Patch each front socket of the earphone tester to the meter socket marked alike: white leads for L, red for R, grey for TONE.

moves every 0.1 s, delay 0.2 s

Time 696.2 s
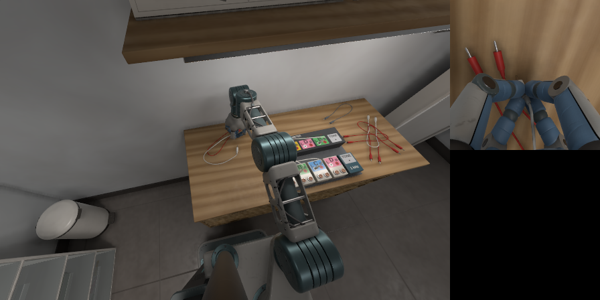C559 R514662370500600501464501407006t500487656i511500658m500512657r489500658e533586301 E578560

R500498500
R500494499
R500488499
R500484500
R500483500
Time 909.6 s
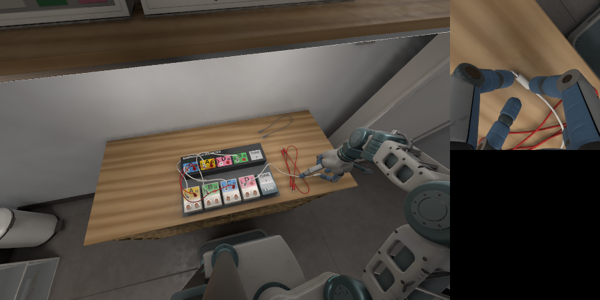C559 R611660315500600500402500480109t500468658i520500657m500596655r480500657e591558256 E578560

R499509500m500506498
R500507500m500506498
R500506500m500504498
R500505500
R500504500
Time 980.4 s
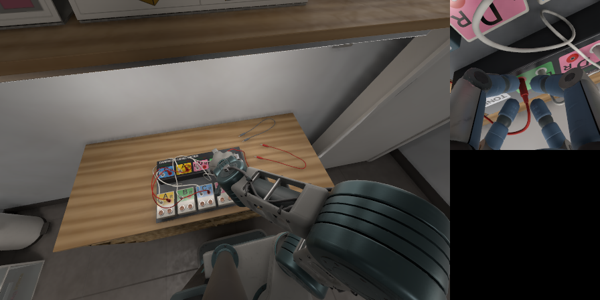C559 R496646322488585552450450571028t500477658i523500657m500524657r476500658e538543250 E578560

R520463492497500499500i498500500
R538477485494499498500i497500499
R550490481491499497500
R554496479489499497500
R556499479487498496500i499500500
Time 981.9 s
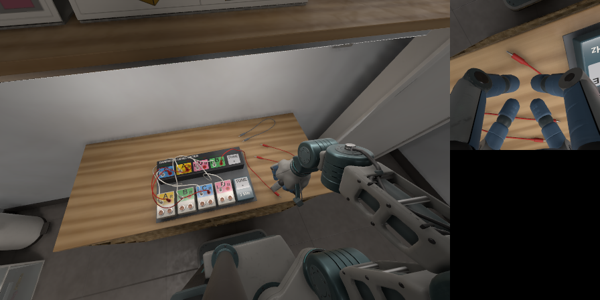C559 R558645297499600503440497580027t500477658i524500658m500523657r476500658e567542233 E578560

R502520499
R500510500
hold
hold
hold
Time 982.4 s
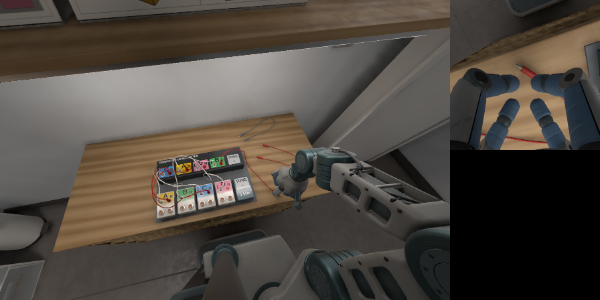C559 R561655295500600499440500580027t500477658i524500658m500523657r476500658e567543241 E578560

hold
Rt500490500i496500500m500509500r504500500
Rm500518504
Rm500519505
Rm500519504
Rm500520502
Rm500520501
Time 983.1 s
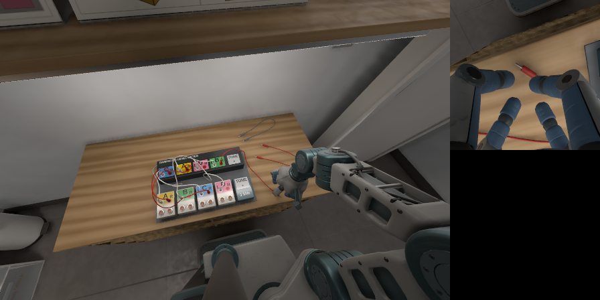C559 R561655296500600500440500580050t500468658i520500658m500537660r479500658e567543241 E578560

Rm500520500
Rm500520499
Rm500520498
Rm500520496
Rm500520495
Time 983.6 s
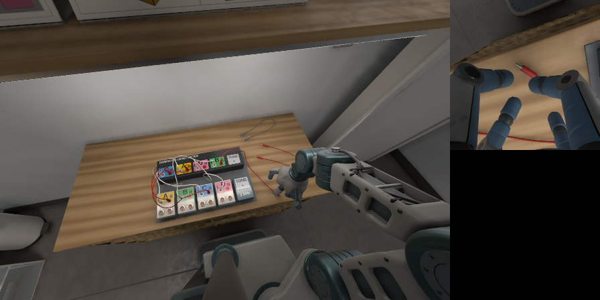C559 R561655296500600500440500580079t500467658i520500658m500565662r480500658e567543241 E578560

Rm500519494
Rm500516495
R497505498500496500500m500513495
R493513496500489500500m500510496
R491518495500487500500m500509496
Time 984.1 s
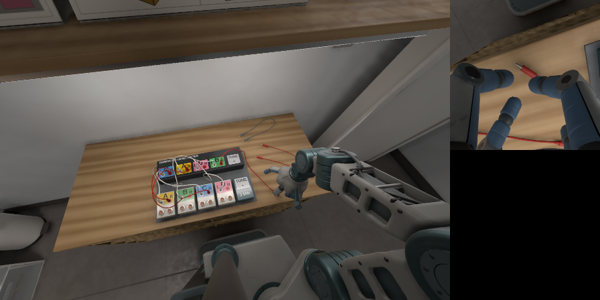C559 R561655296500600500440500580107t500467658i520500658m500593656r480500658e567543241 E578560

R493519496500490500500
R496516498501494500500m500504498
R499512499
R500508500500499500500
R500506500
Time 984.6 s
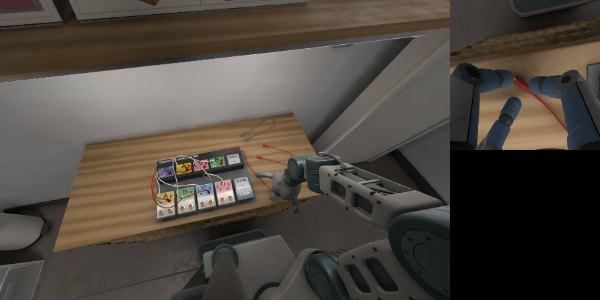C559 R557663294500600500428500569119t500467658i520500658m500605651r480500658e565544247 E578560

R500505500
R500503500
R500502500
Rr500500499
hold
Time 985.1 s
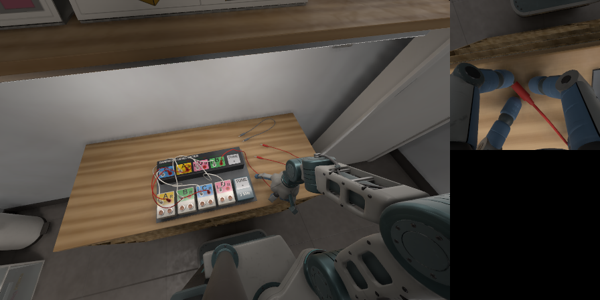C559 R557666294500600500427500568120t500467657i520500658m500606651r480500658e564545249 E578560

R500502500
Ri501500500
Ri492500500r508500500
R500502500t500499501
Rr508500500
Rt500499502r508500499
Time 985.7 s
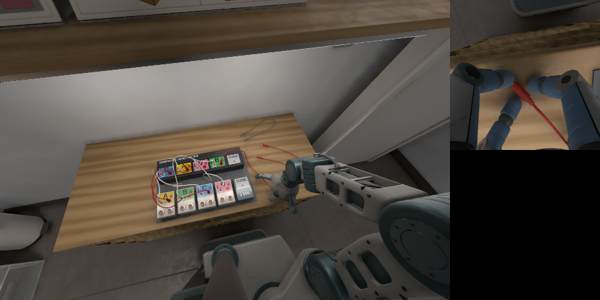C559 R557666294500600500427500568120t500468657i519500657m500606651r481500657e564545250 E578560

Rr509500499
Rt500499501
Rt500499500r511500497
Rt500499499r514500494
Rt500499498r516500491
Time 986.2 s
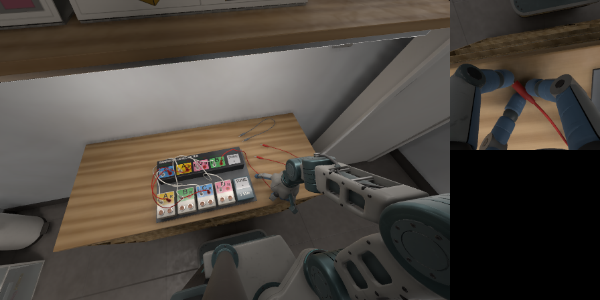C559 R557666294500600500427500568120t500467659i515500659m500606651r489500659e564545249 E578560

Rt500499497r513500492
Rt500501500r502500497
Rr500500498
hold
Rr505500496
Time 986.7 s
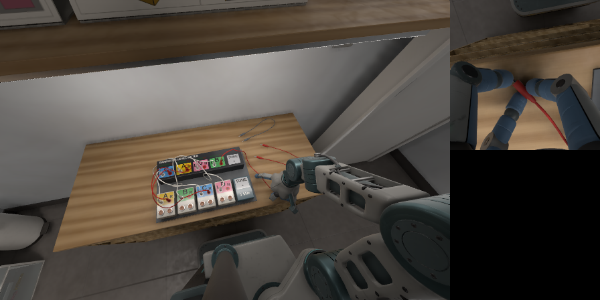C559 R557666294500600500427500568121t500467656i515500658m500606651r490500658e565545249 E578560

R502501498r510500494
R506499494t500500501r514500492
R509498491e509499489
R510497491r504500500e510500488
R507497494500498500500t500500499r503500501e507500490
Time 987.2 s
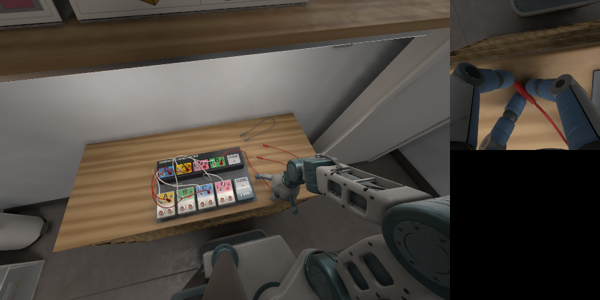C559 R558666293500600500427500568120t500468658i516500659m500606651r490500656e565545248 E578560

R503496498500494500500r503500501e505500493
R500494499500488500500
R500491499500481500500r507500497
R500492500500476500500r508500495
R500496501500475500500
